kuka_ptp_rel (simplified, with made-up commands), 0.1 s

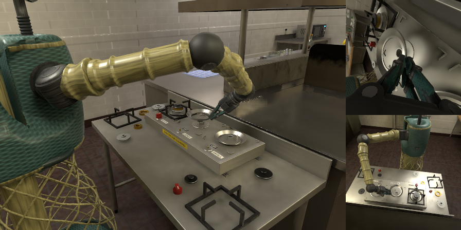R joints 114 50 36 81 -17 -67 -21, 772 -354 971, -18 67 -72, 19 -69 -70, 5. Torso joints 708. Base. Camera -172 -1105 1475, 60 70 -38, 75 -66 -3

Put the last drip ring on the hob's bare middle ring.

PTP_REL {A1 -0.24, A2 -0.13, A3 0.06, A4 -0.33, A5 0.10, A6 -0.10, A7 -0.16}
GRIP(0.0)
